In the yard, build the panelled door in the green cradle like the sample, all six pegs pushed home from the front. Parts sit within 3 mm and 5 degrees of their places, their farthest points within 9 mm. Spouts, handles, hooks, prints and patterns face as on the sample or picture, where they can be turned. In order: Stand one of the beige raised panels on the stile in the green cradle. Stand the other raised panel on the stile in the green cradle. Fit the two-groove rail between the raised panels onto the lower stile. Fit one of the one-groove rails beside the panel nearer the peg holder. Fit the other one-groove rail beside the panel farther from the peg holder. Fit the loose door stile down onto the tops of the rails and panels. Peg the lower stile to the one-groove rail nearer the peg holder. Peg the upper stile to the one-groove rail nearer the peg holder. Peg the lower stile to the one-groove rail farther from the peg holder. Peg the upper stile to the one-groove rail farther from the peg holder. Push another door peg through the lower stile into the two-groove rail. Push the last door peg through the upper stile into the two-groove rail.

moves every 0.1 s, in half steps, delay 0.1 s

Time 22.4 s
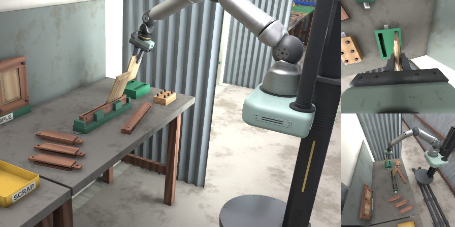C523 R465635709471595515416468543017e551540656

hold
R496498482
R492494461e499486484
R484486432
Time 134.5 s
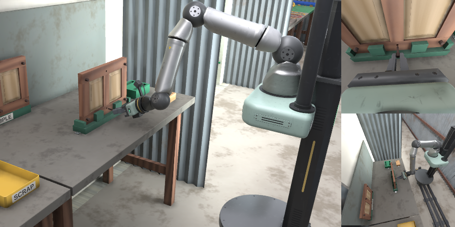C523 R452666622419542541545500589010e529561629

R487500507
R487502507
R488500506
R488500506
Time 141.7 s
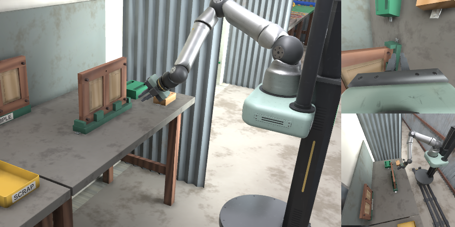C523 R481661660435568535560574468019e564558681

R546492568443554509500e593508562
R547492567444556507505
R547492567447558507500
R547492570448560505500
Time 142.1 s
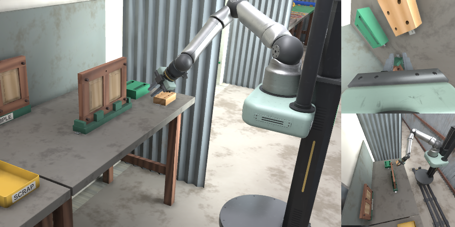C523 R492659675445578530530552420024e584559693

R546492568451564505500
R547492567454566505500
R549492568455566503500e569504518
R545494565456564501500e562508515
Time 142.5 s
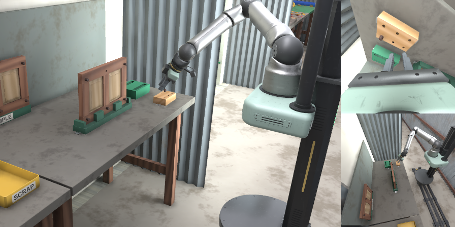C523 R501658688455586526488522403024e600560697

R536502558462556501500
R523514548469544501500
R504532534482526501500
R488544519494510501500
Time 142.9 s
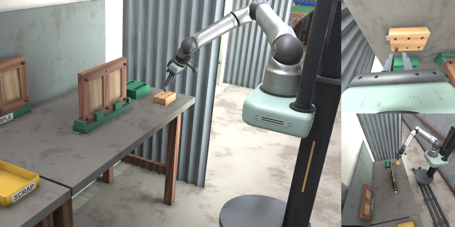C523 R506661699462591518456500410024e607564700

R484540508
R489526504e489528504
R495512504e498516503
R499504502
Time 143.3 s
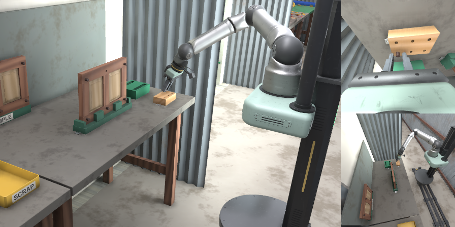C523 R504667700462591519455499411024e604570701

hold
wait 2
R500500500500500500476
hold
hold
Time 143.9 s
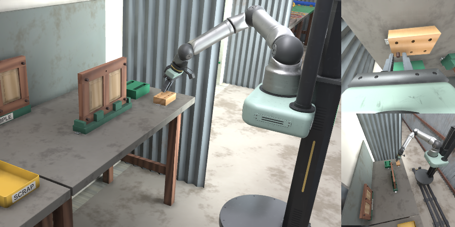C523 R504667700462591519455500411010e604570701

hold
R500490500
R500474500
R500456497501498498500
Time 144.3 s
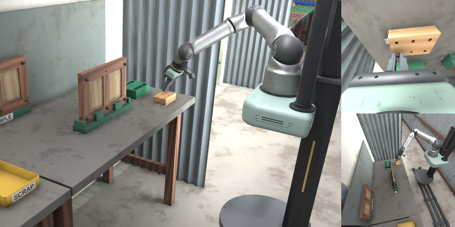C523 R504666700462591519455500411010e604568700

R496442495504494498500
R486444479514478498500e496462489
R471458452530454498500
R460470434542436497500
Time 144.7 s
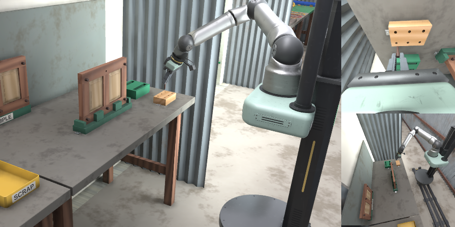C523 R500653695459589522473512405010e602559698

R456474426545430497500
R458474427546430495500e451468475
R458474427546432495500e448470472
R458474427548434494500e443466466
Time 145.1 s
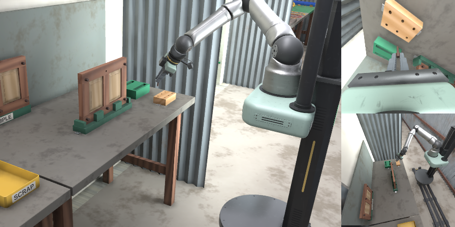C523 R491647679448581528524546414010e591551692

R458474427552436492500e438464459
R458472427553438490500e435464453
R458472427556440490500
R457472429557442491500
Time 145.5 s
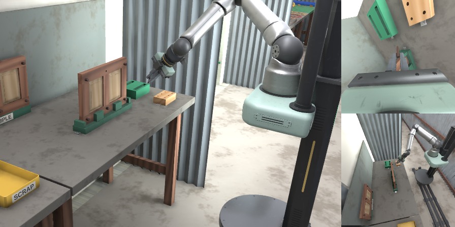C523 R482642664440573532557567453010e577542681

R458472427559444490500
R458472427563448488500
R458472427564450486500
R459472428564452486500
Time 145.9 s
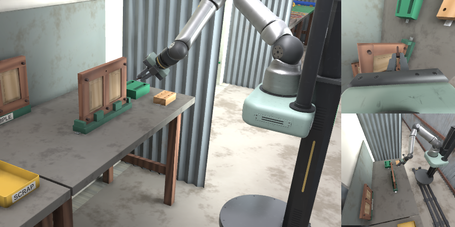C523 R473636648431563537571569515010e562534664

R459472428567454486500e446482416
R458472427568456484500e450486414
R458472427569458483500e455488412
R459474433565462485500e462492418
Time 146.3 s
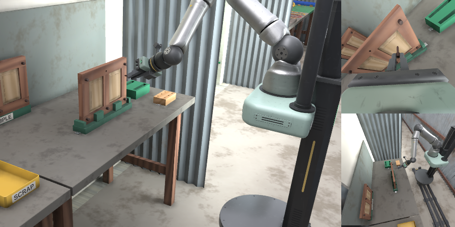C523 R462629630424550541560532573010e551530645

R456478443559466485500e470498431
R458482463544474489500
R462490491521486496500
R474498505507494501500
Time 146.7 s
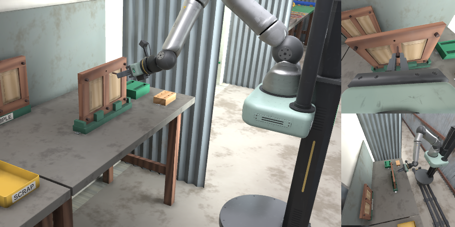C523 R454625621420543541546501589010e546531634

R489500504
hold
hold
hold
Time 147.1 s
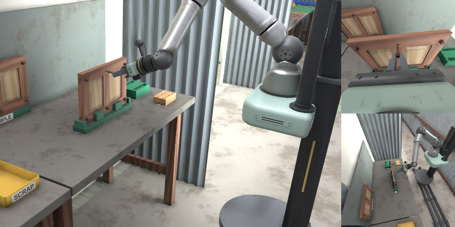C523 R452625622419542541545500589010e545531634

hold
R491500505498502499500
R484500511
R483500509
R484500508
